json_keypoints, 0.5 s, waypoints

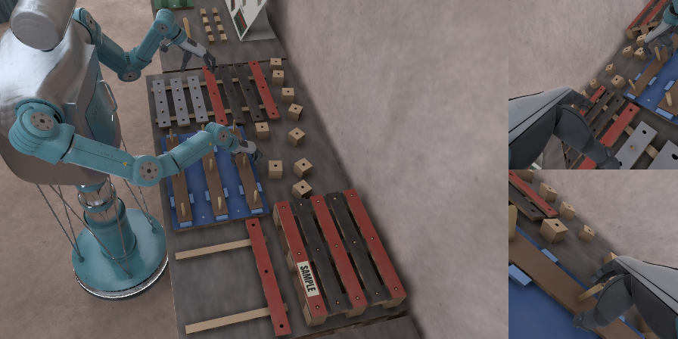R 595 -3 61, 0 3 -100, 98 20 1, 66, tips 15 5 125, 21 86 126, 4 85 126. L 415 320 231, 0 0 -100, -100 0 0, 96, tips 15 12 123, 21 -106 124, 4 -106 125. Base. Camera 527 -988 1245, 7 62 -78, 100 -5 5
{"right": {"points": [594.3, -6.8, 180.8, 552.7, -11.2, 60.4, 636.6, 5.6, 61.3], "thumb": [14.7, 4.9, 124.7], "index": [21.0, 85.6, 125.7], "middle": [3.6, 85.5, 125.6]}, "left": {"points": [415.0, 320.2, 350.6, 356.9, 320.2, 230.6, 472.9, 320.2, 230.6], "thumb": [15.2, 12.0, 123.1], "index": [21.2, -105.7, 124.2], "middle": [4.1, -106.2, 125.3]}, "base": [0.0, 0.0, 0.000]}

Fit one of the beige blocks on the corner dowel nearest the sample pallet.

{"right": {"points": [580.7, -159.8, 269.0, 530.6, -169.7, 149.0, 630.9, -149.6, 149.1], "thumb": [14.7, -2.1, 124.7], "index": [21.0, 95.0, 125.6], "middle": [3.6, 95.1, 125.5]}, "left": {"points": [414.9, 319.9, 350.7, 356.9, 319.9, 230.7, 472.9, 320.0, 230.7]}, "base": [-0.1, 0.2, 0.000]}
